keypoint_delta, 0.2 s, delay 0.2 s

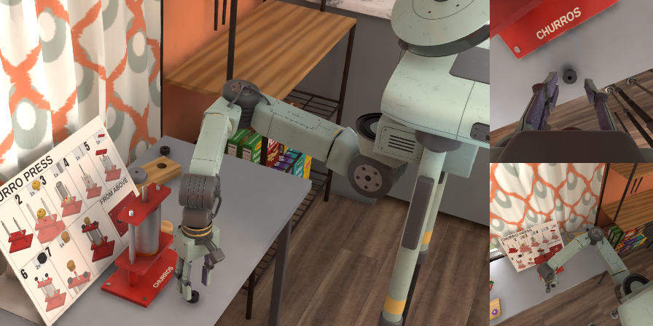R -38 1094 1190, 0 100 0, 78 0 62, 47. Base. Camera 1147, 4 55 84, 100 -7 0

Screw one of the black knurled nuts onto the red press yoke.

R496519500501501501501501501 B500500500
